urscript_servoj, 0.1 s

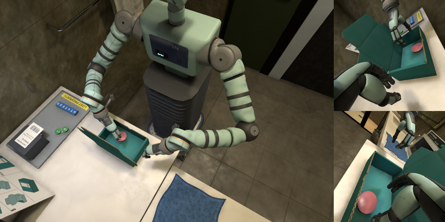R joints 40 31 -27 106 88 -101 18, 467 -90 909, -3 -6 -100, 45 89 -6, 63, tips 13 1 104, 18 77 105, 4 77 105. L joints 40 50 -32 113 84 -75 21, 480 133 933, 6 -8 -99, -61 79 -10, 20, tips 13 -23 105, 18 -55 106, 3 -56 105. Torso joints 264. Base. Camera 656 327 1757, -42 -26 -87, -50 87 -2
servoj([0.7062, 0.5411, -0.4722, 1.8571, 1.5286, -1.7694, 0.3201]) # right
rq_move(55) # right
set_thumb([0.013, 0.001, 0.104]) # right
set_index([0.018, 0.077, 0.105]) # right
set_middle([0.004, 0.077, 0.105]) # right
servoj([0.6960, 0.8641, -0.5623, 1.9736, 1.4588, -1.3058, 0.3686]) # left
rq_move(192) # left
set_thumb([0.013, -0.023, 0.105]) # left
set_index([0.018, -0.055, 0.106]) # left
set_middle([0.003, -0.056, 0.105]) # left
set_torso([0.264])
set_base([0.000, 0.000, 0.0000])

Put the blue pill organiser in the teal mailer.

servoj([0.6821, 0.6211, -0.4318, 1.9335, 1.5329, -1.7767, 0.4333]) # right
rq_move(88) # right
set_thumb([0.013, 0.007, 0.104]) # right
set_index([0.017, 0.072, 0.105]) # right
set_middle([0.004, 0.072, 0.105]) # right
servoj([0.6965, 0.8641, -0.5627, 1.9754, 1.4579, -1.3069, 0.3710]) # left
rq_move(191) # left
set_middle([0.003, -0.056, 0.106]) # left
set_base([0.000, 0.000, 0.0002])
